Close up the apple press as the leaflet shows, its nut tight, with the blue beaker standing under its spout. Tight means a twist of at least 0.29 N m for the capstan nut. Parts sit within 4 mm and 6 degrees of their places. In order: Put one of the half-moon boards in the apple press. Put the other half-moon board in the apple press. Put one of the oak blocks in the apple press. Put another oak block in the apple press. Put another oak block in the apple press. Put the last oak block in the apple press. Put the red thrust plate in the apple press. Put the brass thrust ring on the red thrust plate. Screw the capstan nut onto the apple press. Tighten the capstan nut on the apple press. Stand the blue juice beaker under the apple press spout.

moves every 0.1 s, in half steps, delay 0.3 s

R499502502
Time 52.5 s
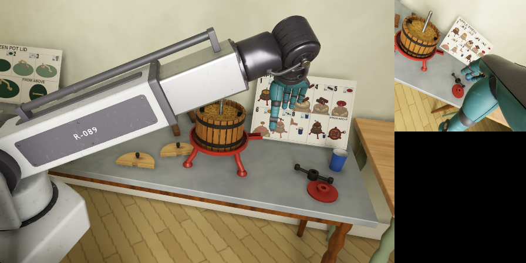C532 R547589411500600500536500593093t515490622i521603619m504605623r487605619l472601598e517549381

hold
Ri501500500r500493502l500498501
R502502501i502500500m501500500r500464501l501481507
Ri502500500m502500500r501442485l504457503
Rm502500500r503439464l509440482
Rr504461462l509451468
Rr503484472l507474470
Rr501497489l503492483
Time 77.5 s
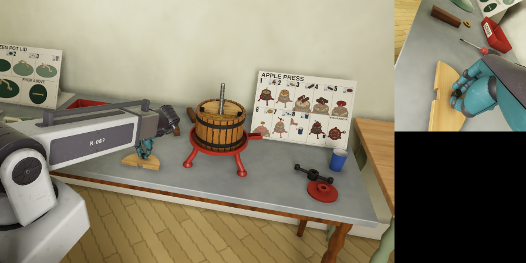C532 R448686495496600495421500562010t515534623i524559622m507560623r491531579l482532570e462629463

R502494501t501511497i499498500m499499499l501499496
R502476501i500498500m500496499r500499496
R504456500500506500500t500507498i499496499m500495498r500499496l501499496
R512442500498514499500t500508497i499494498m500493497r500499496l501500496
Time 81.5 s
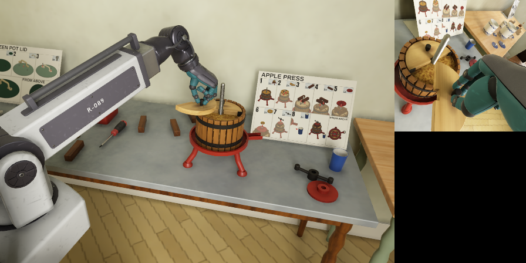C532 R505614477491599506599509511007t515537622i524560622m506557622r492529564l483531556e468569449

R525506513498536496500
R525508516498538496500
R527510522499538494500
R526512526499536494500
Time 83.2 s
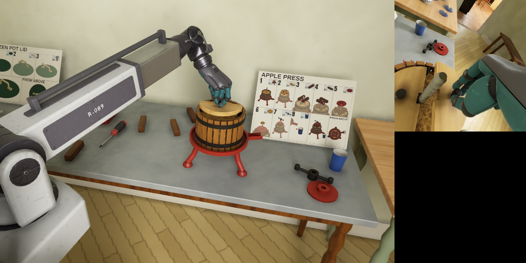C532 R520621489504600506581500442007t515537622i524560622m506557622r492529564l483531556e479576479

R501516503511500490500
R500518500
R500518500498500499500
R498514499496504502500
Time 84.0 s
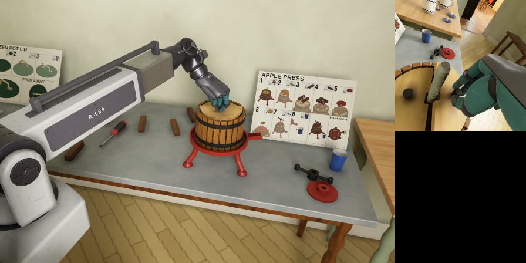C532 R520627491515597518581499442007t515537622i524560622m506557622r492529564l483531556e475583474

R505514503491496511500
R507514504491492511500
R505512503493492507500
R505508503494494506500
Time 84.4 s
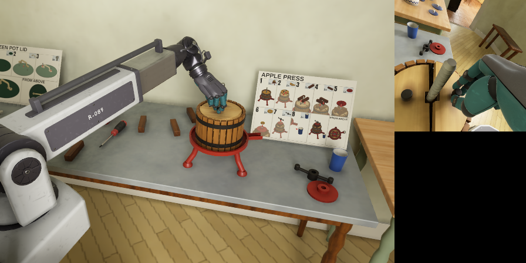C532 R519629491514598511573498431007t515536622i523559622m506557622r492529564l483531556e476584481

hold
R502504501
hold
hold
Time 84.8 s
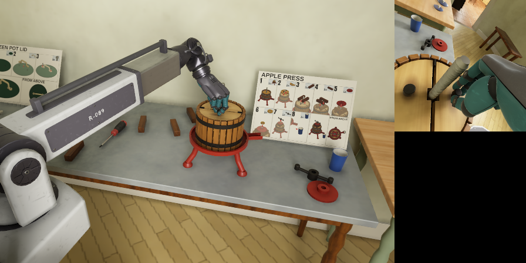C532 R520631492507600505576498436007t515536622i523559622m506557622r492529564l483531556e480585483

Rt500507498i499496499m500497499r500500499
Rt500500499i500499500m500500501r500500501l500500501
Rt500499500i500501500m500501500r499500500l500500499
Rr500500499l501500500
Rt500499500i500501500m500501499r500500499l501500500
Ri500501500m500502500l500500501
Rt500495500i500505501m500506500r500500501
Rt500492500i500513501m500511501r499501505l499500502
Rt501490500i500513501m500512501r500501506l500501507
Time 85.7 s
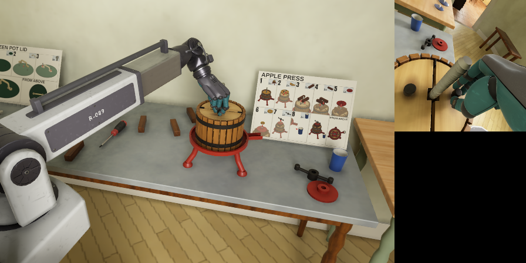C532 R520632492507600505577498436011t514534622i523561623m506559622r492529565l483531556e480585483

Rt501489500i500512500m501512501r499502509l500501511
Rm501507500r500502508
Rt500496500i500503500r499501506l499501505
Rr500501503l500500502
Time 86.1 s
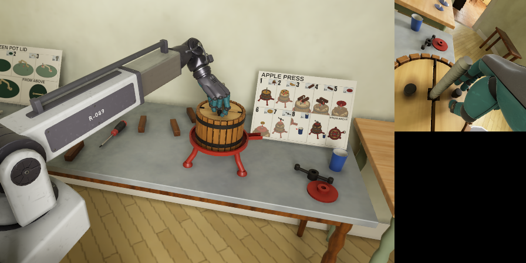C532 R520632492507600505577498436031t515525622i523573624m506570623r492529570l483531560e480585483

Ri500500499l500501504
hold
Ri500498499
hold
Rl500500501
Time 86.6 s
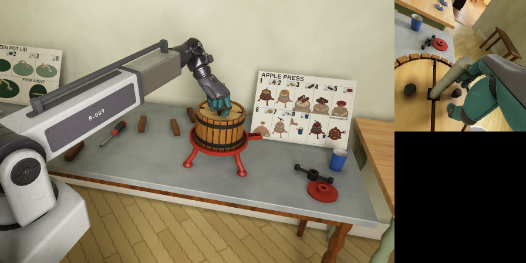C532 R520632492507600505577498436042t515520622i523577624m507576623r491531577l482532568e480585483

R500494500
R500478500
R491464504500498500500
R475458510500494500500
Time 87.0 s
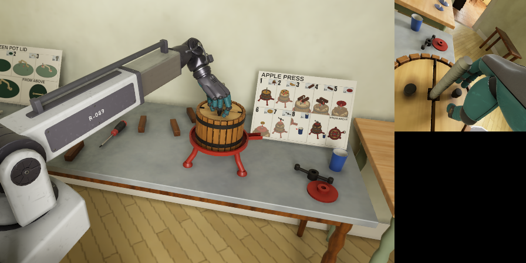C532 R520631492507600505577498436041t515520622i523576623m507576623r492532578l482532570e480584483

R449468520503492499500
R424492530503488499500
R412510539503482499500
R411522547504482500500
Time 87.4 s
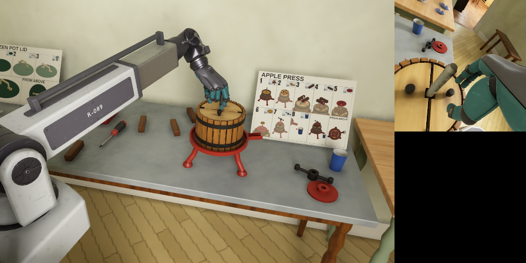C532 R516623493507600506578498438041t515520622i523576623m507576623r492532578l482532570e477579483

R416530553504482500500
R421536557503480502500
R426542560505480503500
R433546564505480503500
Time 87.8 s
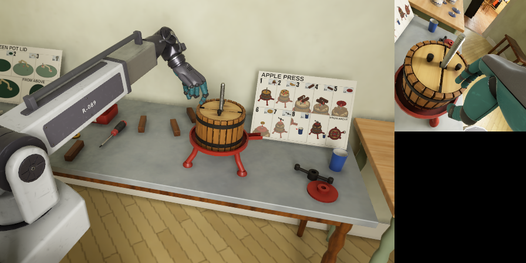C532 R496625502507599510585499448041t515520622i523576623m507576623r492532578l482532570e460579485

R437548566505480503500
R437550566505480503500
R439554563505480503500
R441556562505480503500
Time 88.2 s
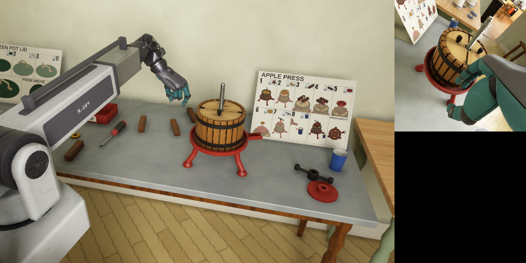C532 R480634516504599513592501462041t515520622i523576623m507576623r492532578l482532570e446586491

R440558561505482503500
R441558560505482503500
R441560560505480503500
R442560561505480503500
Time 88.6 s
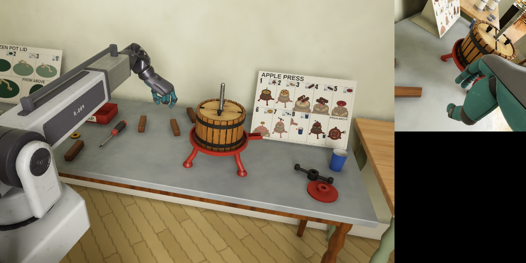C532 R466646530500599516597504476041t515520622i523576623m507576623r492532578l482532570e435595499

R442560561505480503500
R442560561504482505500
R444558559504482505500
R448558555505484503500
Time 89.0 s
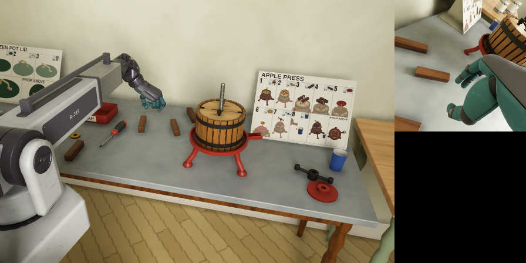C532 R452659543496598519599506491041t515520622i523576623m507576623r492532578l482532570e425605507

R459552545503486502500
R475542529502490504500
R489526514
R498512503
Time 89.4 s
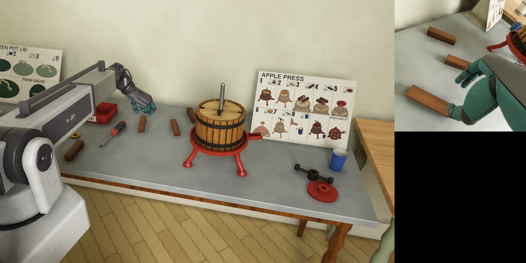C532 R439671555491598520600509503041t515520622i523576623m507576623r492532578l482532570e416616515

hold
hold
R502502501
R502510501
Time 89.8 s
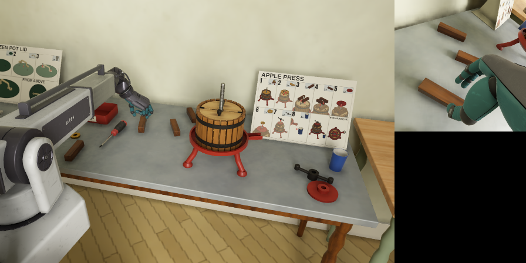C532 R436676558489597520599510507041t515520622i523576623m507576623r492532578l482532570e414621518

R501528498
R501540498
R501546498
R501544498
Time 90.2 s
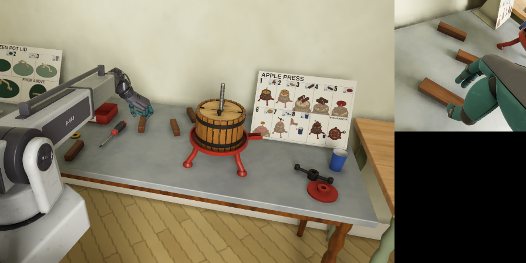C532 R436677558489597521599510507041t515520622i523576623m507576623r492532578l482532570e414622518

R501536498
R500524500
hold
hold
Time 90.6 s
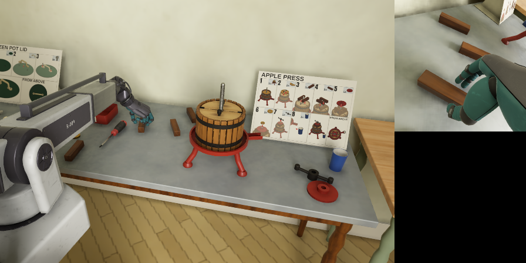C532 R436686558489597520599510507041t515520622i523576623m507576623r492532578l482532570e414629517

hold
Rt500504500i500497500m500496500
Rt500505500i500495500m500495500
Rt500505500m500495500
Rt500505500i500495500m500495500
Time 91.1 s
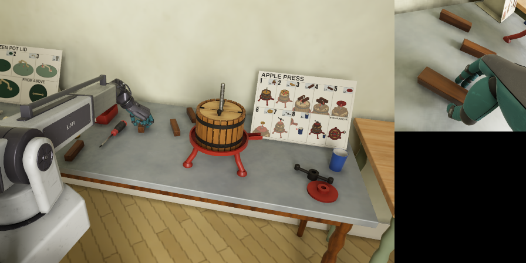C532 R436688558489597521599510507041t515520622i523576623m507576623r492532578l482532570e414632518

Rt500504500i500496500m500495500
Rt500505500i500495500m500495500
Rt500505500i500495500m500494500
Rt500502499i500499500m500498499
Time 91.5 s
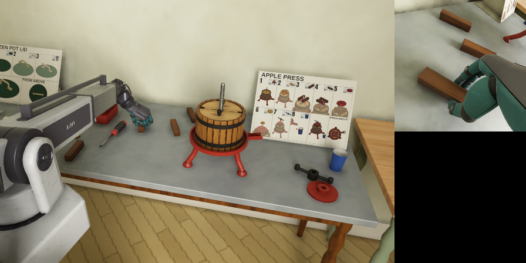C532 R436688558489597521599510507029t515526622i523570623m507569623r492532578l482532570e414632518

Rt501513496i499495499m499494498r500499498l501500499
Rt502524491i499490497m499489495r500499496l501499496
Rt503531487i498485496m499484494
Rt503529487m499484493r500499496l502499496
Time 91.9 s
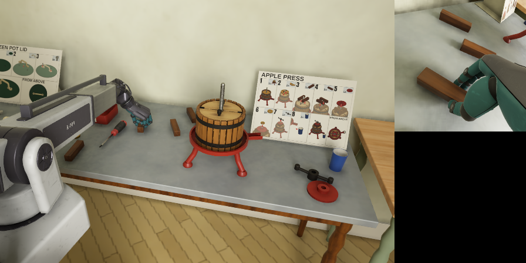C532 R436688558489597521599510507026t515526623i524567623m507567623r492532578l482532570e414632518

R503494499t503529487i498484496m499483493r500499496l502500496
R503476499r500499496l501500496
R508456495t503528488r500499496l501499496
R519438486r500499496l500499496
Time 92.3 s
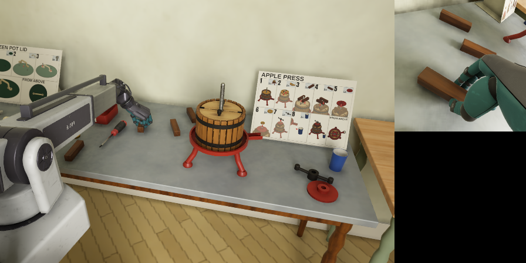C532 R436688558489597520599510507022t515529622i523567623m506566623r492530574l483531565e414632518

R535428475500502500500r500499496l500500496
R548424466r500499496
R556424460498504499500r500499496
R561426456r500500496l500500499
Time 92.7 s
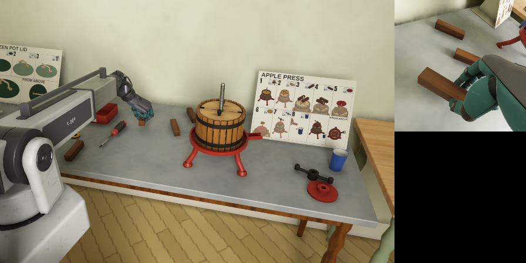C532 R439676556489597521599510506022t515529622i523567623m506566623r492529570l484530560e416623516

R564428455500504500500
R564428455501506498500
R564428455r500500497
R564428455498504499500
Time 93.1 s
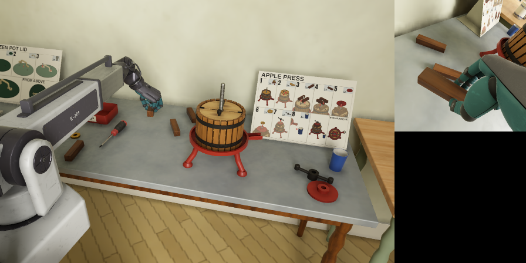C532 R452659547489597520599510504022t515529622i523567623m506566623r492528566l483531557e425608508

R561428456498506499500
R561428456500506500500
R564430455500504500500
R565430454498504499500
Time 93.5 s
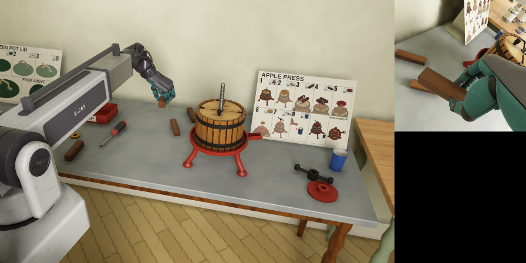C532 R466642537491597521600509500022t515529622i523567623m506566623r492528564l483531557e437594499

R565430454498506499500
R567432455500506500500
R568436453501506498500
R569438454
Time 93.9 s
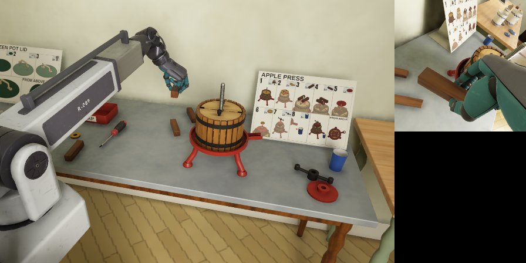C532 R481626527492597521599509497022t515529622i523567623m506566623r492528564l483531557e448581491

R571440452498504499500
R574444450500506500500
R577448450500506500500
R578452448498506499500
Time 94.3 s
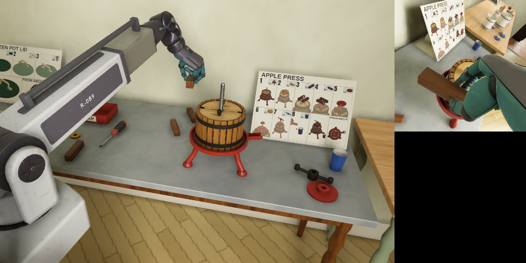C532 R496611517493597521599509493022t515529622i523567623m506566623r492528564l483531557e460568483

R581464447498506499500t502528488
R585480445501506498500
R577508450501506498500
R558542461500506500500
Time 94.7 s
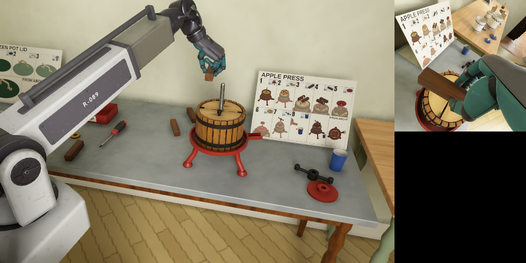C532 R513599505493598521599509489022t515529622i523567623m506566623r492528564l483531557e474557475

R537564476500506500500
R519568488
R508564495500502500500
R501562498500502500500
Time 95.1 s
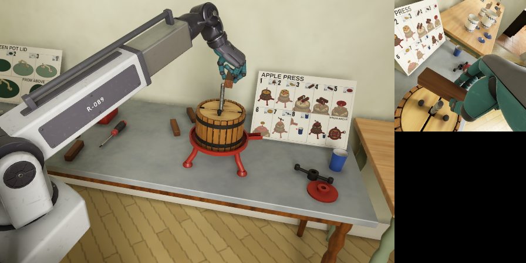C532 R528603496494597522598510484022t515529622i523567623m506566623r492528564l483531557e488558467

R500554500
R499544502500502500500
R497532501
hold
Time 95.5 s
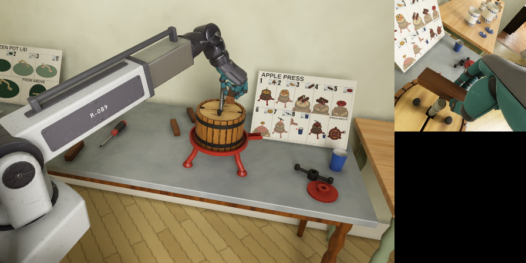C532 R530617495494597522598510483022t515529622i523567623m506566623r492528564l483531557e489570466

R500504500
hold
hold
R496516502500500496500
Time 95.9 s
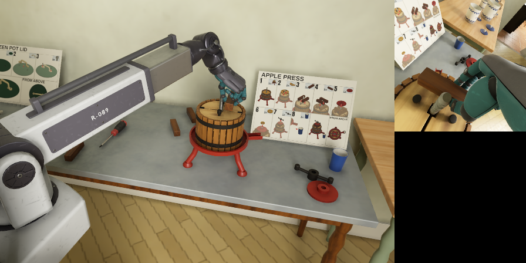C532 R530622495494597522598510482022t515529622i523567623m506566623r492528564l483531557e489576466

R493530503501500491500
R494532501503500492500
R499526502
R500522500
R500518500
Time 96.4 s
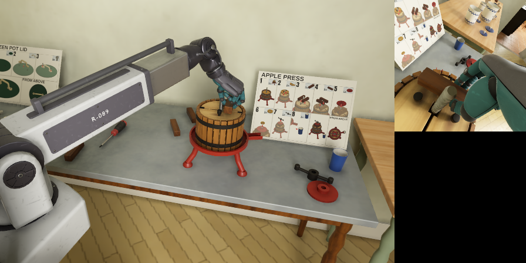C532 R529626495498597523598506482022t515529622i523567623m506566623r492528564l483531557e487579466

R500512500
hold
hold
Rt501521492i499487497m500487495
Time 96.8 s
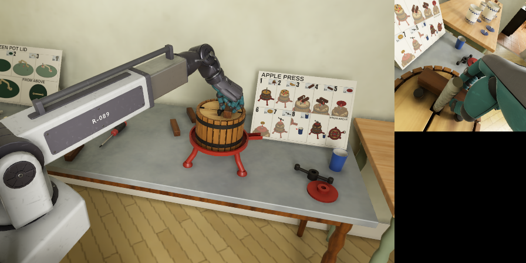C532 R529630495499597524598506482022t515529622i523567623m506566623r492528564l483531557e486584465

Rt500507498i500496499m500496498r500500499
Rt500499500i500501500m500501500r500500499
Rr499500500
Ri500501500m500501500r499500500
Rt500500499i500501500r500500499
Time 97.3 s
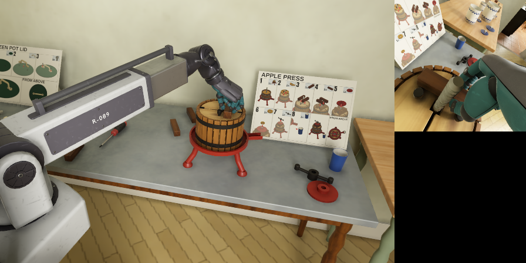C532 R529630495499597524598506482026t515527622i523568623m506568623r492528564l483531557e486584465

Rt500498500i500503500m500503500r500500499
Rt500493500i500506500m500506500r500500503l500500503
Rt500492500i500507500m500507500r500499505l500500505
Rt500494500i500504500r499502508l500501510
Rt500498500r500501506l500501506
hold
R500500500r500501503l500501502
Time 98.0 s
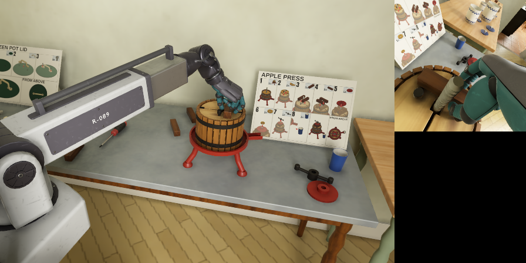C532 R529630495499597524598506482037t515521622i523574623m506574623r492528567l482530559e486584465

R500486500l500501502
R502468501r499501503l500501502
R502456501498498499500r499501503l500501505
R500452500497498501500
